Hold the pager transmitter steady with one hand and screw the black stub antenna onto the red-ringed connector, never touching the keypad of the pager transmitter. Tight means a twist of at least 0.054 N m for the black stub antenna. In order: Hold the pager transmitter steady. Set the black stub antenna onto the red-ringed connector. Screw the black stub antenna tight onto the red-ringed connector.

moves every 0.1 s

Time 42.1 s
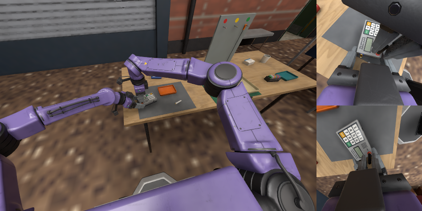C550 R475618354500600500538500407018e551554319 L473629359561567542557500418071e390568272

R500500499500429500500
R500500500499429500500
R501499500500429500500
R500499500500429500500
R500500500500433500500
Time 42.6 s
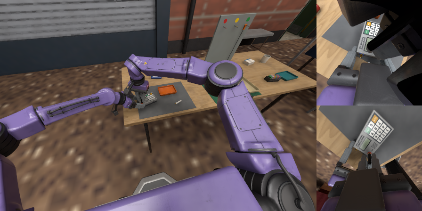C550 R475618354500600500599500486018e551553319 L473629359561567542557500418071e390568272

R500500500500452500500
R500500500500474500500
hold
hold
hold
R500500499500500500494
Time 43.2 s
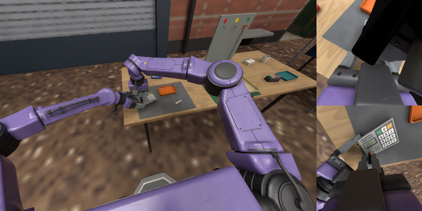C550 R475618354500600500598500518018e550553319 L473629359561567542557500418071e390568272

hold
hold
R501500500500500500496
hold
R500500500500500500497
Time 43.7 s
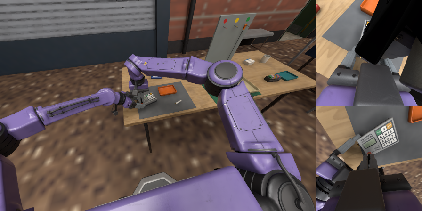C550 R475618354500600500598500518008e551553319 L473629359561567542557500418071e390568272

hold
hold
R500500500500504500500
R500500500500523500500
R500500500500546500500
R500500500500563500500
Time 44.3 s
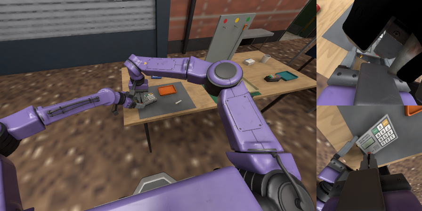C550 R475618354500600500600500496008e551553319 L473629360561568542557500418071e390568272

R500500500500569500500
R500500500500571500500
R500500500500571500500
R500501500500572500500
R500501500500571500500
